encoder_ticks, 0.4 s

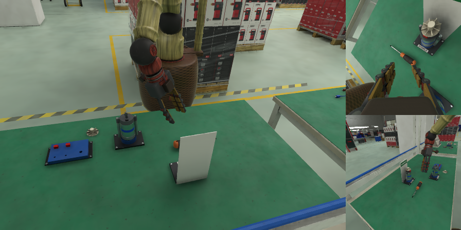R joints 20 15 37 83 27 57 -79, 574 -89 174, -1 41 -91, 65 -69 -32, 52. Torso joints 247. Base. Camera 1233 -266 677, -77 20 -60, 22 98 4
2281,2221,2473,2994,2357,2696,1152,52,247,0,0,2048

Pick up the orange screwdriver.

2271,2259,2498,2970,2406,2683,754,52,245,0,0,2048
